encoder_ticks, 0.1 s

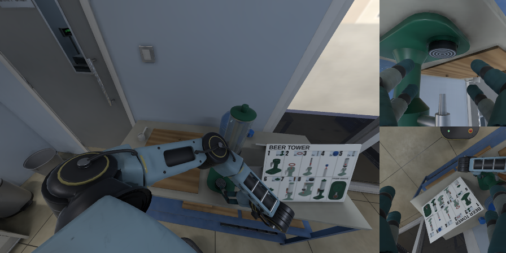R joints -13 147 51 88 -32 108 132, 364 -193 613, 0 0 -100, 0 100 0, 112, tips 19 -66 131, 19 66 131, -19 66 131, -19 -66 131. L joints 74 -10 -123 67 -113 104 -110, 428 77 88, 22 74 -64, -96 29 0, 68, tips 19 42 131, 19 -42 131, -19 -41 131, -19 41 131. Torso joints 779. Base. Head 41 42. Camera 116 53 706, 55 49 -68, 66 -75 0
1905,3719,2628,3051,1684,3273,3545,112,19,-66,131,19,66,131,-19,66,131,-19,-66,131,2886,1933,653,2812,763,3230,797,68,19,42,131,19,-42,131,-19,-41,131,-19,41,131,779,0,0,2048,2519,2531

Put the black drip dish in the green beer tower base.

done
